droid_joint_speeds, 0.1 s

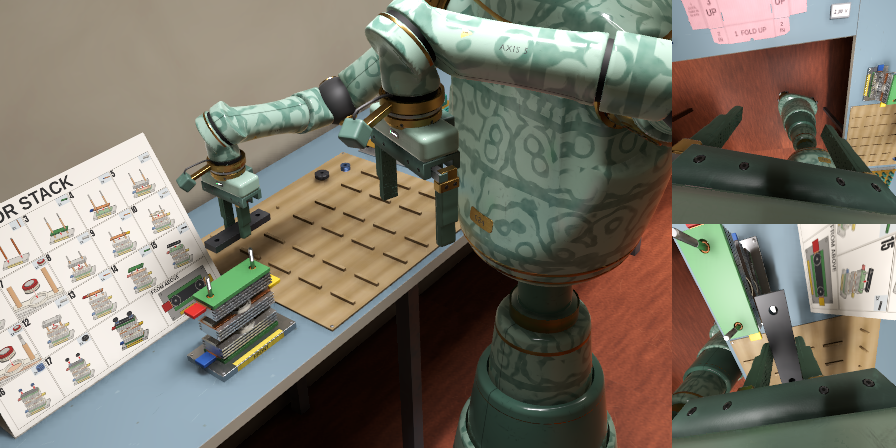R joints 30 39 -23 94 95 -134 51, 447 -348 188, 0 -1 -100, 34 -94 1, 32. L joints 132 47 -110 99 158 -119 89, 427 254 527, 0 0 -100, 0 -100 0, 110. Torso joints 473. Base. Camera 880 987 1068, -36 -76 -54, -88 47 -8

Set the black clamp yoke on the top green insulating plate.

[0.62, -0.45, -0.50, -0.37, 0.09, -0.20, 0.47, 0.81, 0.01, 0.00, 0.00, 0.01, 0.00, 0.00, 0.00, 0.00, 0.000, 0.000, 0.000, 0.00]
